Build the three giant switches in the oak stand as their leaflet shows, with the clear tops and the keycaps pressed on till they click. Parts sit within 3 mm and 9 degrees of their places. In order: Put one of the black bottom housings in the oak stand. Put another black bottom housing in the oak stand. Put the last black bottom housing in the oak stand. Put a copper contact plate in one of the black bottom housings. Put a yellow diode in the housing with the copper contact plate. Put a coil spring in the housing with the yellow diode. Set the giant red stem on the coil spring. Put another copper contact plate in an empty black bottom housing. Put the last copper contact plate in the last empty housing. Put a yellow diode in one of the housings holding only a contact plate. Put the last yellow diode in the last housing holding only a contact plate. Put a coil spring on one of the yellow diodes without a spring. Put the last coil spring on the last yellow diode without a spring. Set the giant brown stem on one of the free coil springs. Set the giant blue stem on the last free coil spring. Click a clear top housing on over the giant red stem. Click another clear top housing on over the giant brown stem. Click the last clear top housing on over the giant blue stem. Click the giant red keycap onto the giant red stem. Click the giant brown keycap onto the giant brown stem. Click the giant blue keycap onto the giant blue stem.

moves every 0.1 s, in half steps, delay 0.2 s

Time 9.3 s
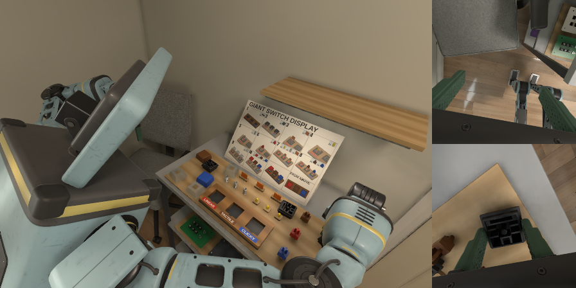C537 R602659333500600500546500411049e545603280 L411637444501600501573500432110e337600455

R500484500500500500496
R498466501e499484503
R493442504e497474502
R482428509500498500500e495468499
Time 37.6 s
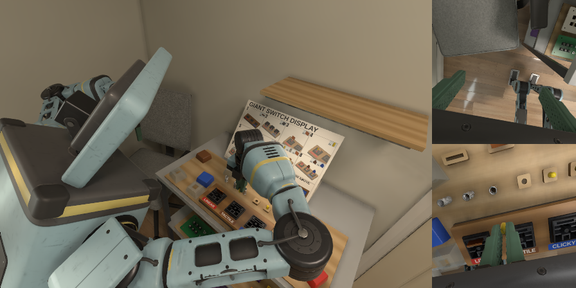C537 R526644373500600501574501433008e544592297 L411637444501600501573500432110e337600455

R444526497
R477528500
R496520500
hold
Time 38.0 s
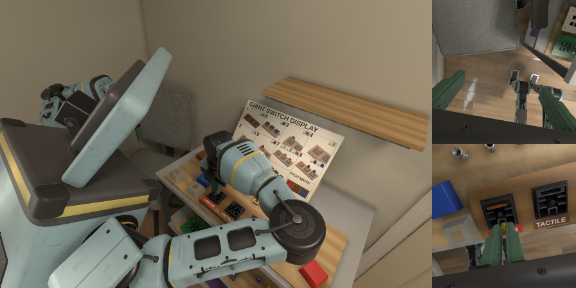C537 R506647371500600500574500433008e543591303 L411637444501600501573500432110e337600455

hold
hold
R500502500
hold
R499504498
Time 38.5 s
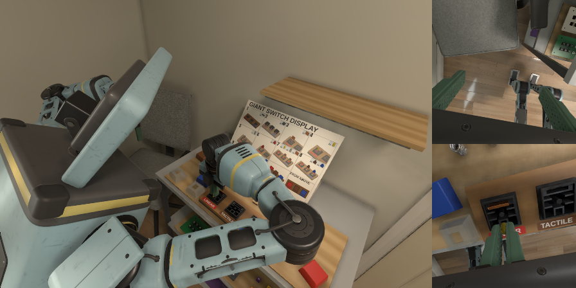C537 R506649371499600500574501433008e544592304 L411637444501600501573500432110e337600455

R499508498
R500512500
R501512502
R500510500
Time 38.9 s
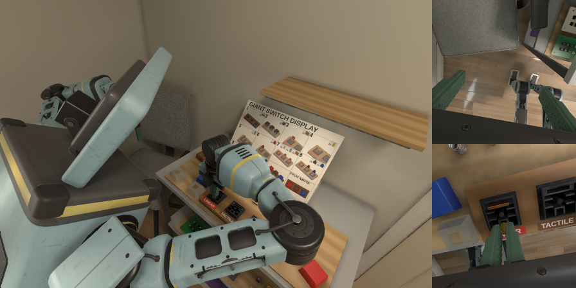C537 R505650371499600500574501433008e544593303 L411637444501600501573500432110e337600455

R500510500e501498497
R500508500
hold
hold
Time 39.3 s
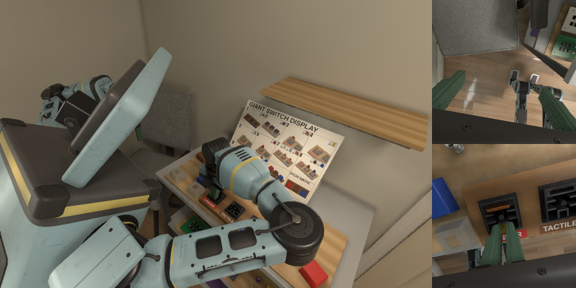C537 R505653371499600500574501433008e544594304 L411637444501600501573500432110e337600455

R500502500500500500508
hold
hold
hold
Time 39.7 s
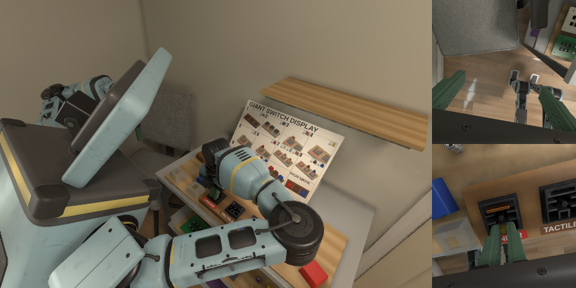C537 R505653371499600500574501433016e544593304 L411637444501600501573500432110e337600455

R500492500
R500478500
R505470504
R512474512
R532484530500500500509
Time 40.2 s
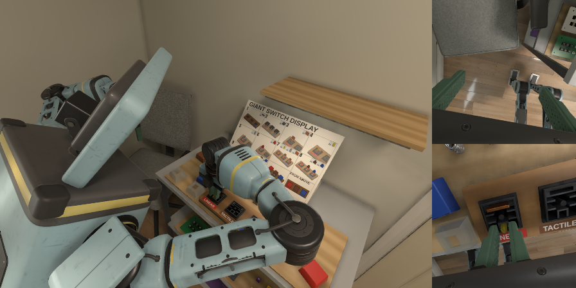C537 R505651371499600501574501433016e544593304 L411637444501600501573500432110e337600455

R558494553
R579504572e495506538
R585510577e493508546
R572516564e493508542
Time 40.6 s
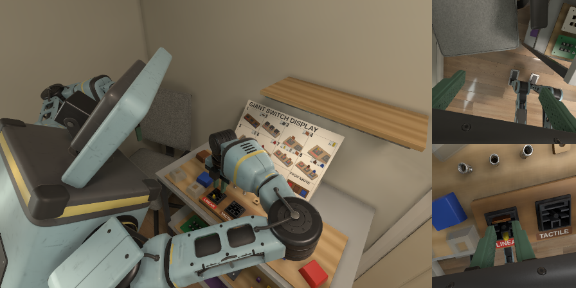C537 R512647378499600501574501433025e543592306 L411637444501600501573500432110e337600455

R547524542
R522524521
hold
hold
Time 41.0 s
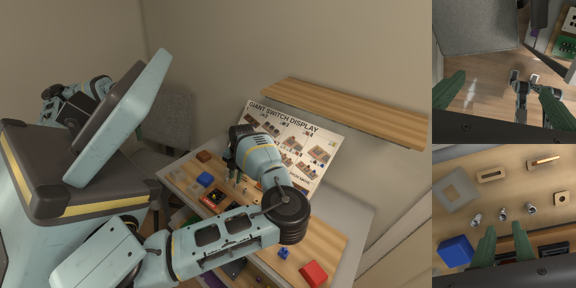C537 R527651391499600500574501433025e542594314 L411637444501600501573500432110e337600455

R500500500
hold
hold
R500510500
R500518500
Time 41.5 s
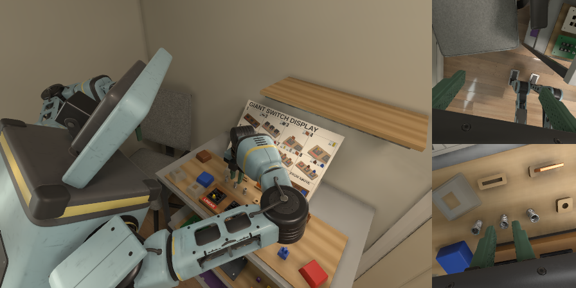C537 R528653392499600501574501433025e542595315 L411637444501600501573500432110e337600455

R502522499
R500520500
R500514500
hold
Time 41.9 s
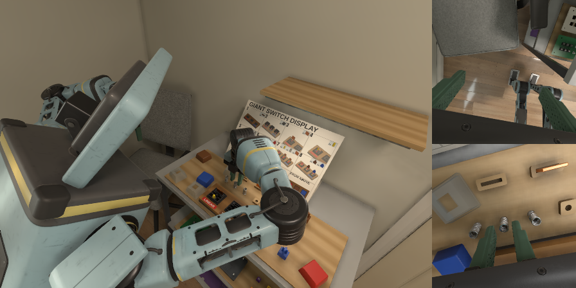C537 R528656392500600501574501433025e542597315 L411637444501600501573500432110e337600455

hold
R500500500500500500487
hold
hold
